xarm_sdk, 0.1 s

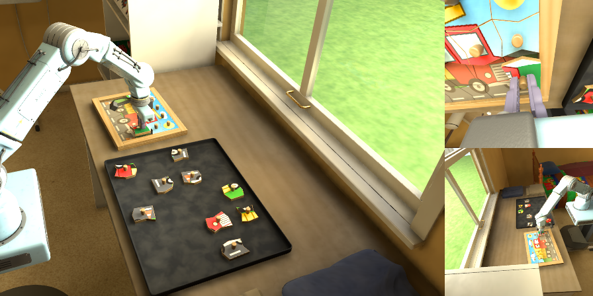R 557 330 818, -1 0 -100, 13 -99 0, 13. Base. Camera 254 -912 1689, 37 70 -61, 91 -41 7
arm.set_servo_cartesian([557.1, 329.7, 817.9, -179.9, 0.7, 7.5])
arm.set_gripper_position(151)
base.move(0.0, 0.0, 0.0)

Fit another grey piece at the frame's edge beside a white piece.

arm.set_servo_cartesian([560.5, 330.8, 815.9, -179.6, 0.0, 7.0])
arm.set_gripper_position(116)
base.move(-0.1, 0.0, 0.0)
